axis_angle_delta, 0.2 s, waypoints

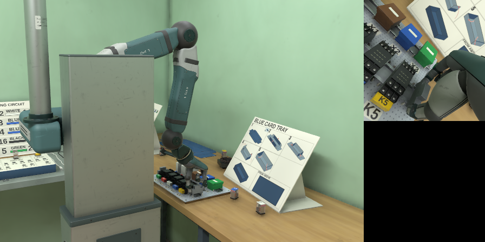R 35 -392 41, -6 0 -100, -2 -100 0, 27, tips 15 17 124, 15 74 125, 6 45 63. Base. Camera -1063 362 556, 83 -52 -19, -52 -85 2

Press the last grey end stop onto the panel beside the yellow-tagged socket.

position: 0.0 0.0 -0.7; gripper: 1.2; thumb: 0.2 2.2 -0.4; index: 0.2 -2.1 -0.5; middle: 0.0 0.0 0.0
base: 0.0 0.0 0.0
